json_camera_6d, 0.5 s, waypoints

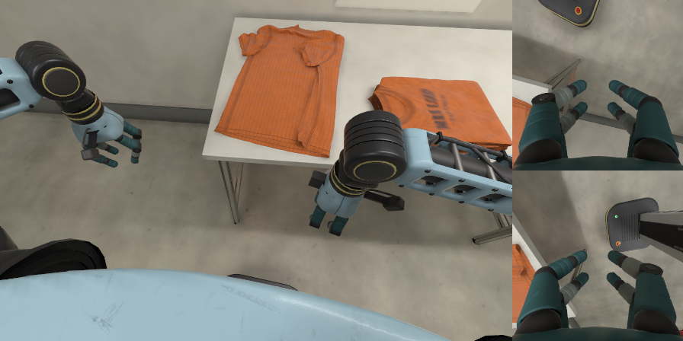R 141 82 475, 0 50 87, -36 81 -46, 27, tips 19 -22 131, 19 22 131, -19 21 131, -19 -21 131. L -306 -38 542, 0 50 87, -97 19 -12, 29, tips 19 23 131, 19 -23 131, -19 -23 131, -19 23 131. Base. Head 12 60. Camera 1399, 0 -50 -87
{"right": {"position": [0.141, 0.082, 0.475], "rotation": [0.933, 0.314, -0.177, -0.361, 0.809, -0.465], "gripper": 0.027, "thumb": [0.019, -0.022, 0.131], "index": [0.019, 0.022, 0.131], "middle": [-0.019, 0.021, 0.131], "ring": [-0.019, -0.021, 0.131]}, "left": {"position": [-0.306, -0.038, 0.542], "rotation": [0.228, 0.843, -0.487, -0.974, 0.195, -0.118], "gripper": 0.029, "thumb": [0.019, 0.023, 0.131], "index": [0.019, -0.023, 0.131], "middle": [-0.019, -0.023, 0.131], "ring": [-0.019, 0.023, 0.131]}, "base": [0.000, 0.000, 0.000], "head": [0.202, 1.051]}

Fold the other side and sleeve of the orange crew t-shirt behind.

{"right": {"position": [0.141, 0.082, 0.476], "rotation": [0.933, 0.314, -0.177, -0.361, 0.809, -0.465], "gripper": 0.027, "thumb": [0.019, -0.021, 0.132], "index": [0.019, 0.021, 0.131], "middle": [-0.019, 0.022, 0.131], "ring": [-0.019, -0.022, 0.131]}, "left": {"position": [-0.306, -0.038, 0.543], "rotation": [0.228, 0.843, -0.488, -0.974, 0.194, -0.119], "gripper": 0.029, "thumb": [0.019, 0.023, 0.131], "index": [0.019, -0.023, 0.131], "middle": [-0.019, -0.023, 0.131], "ring": [-0.019, 0.023, 0.131]}, "base": [-0.019, 0.149, -0.230], "head": [0.201, 1.051]}
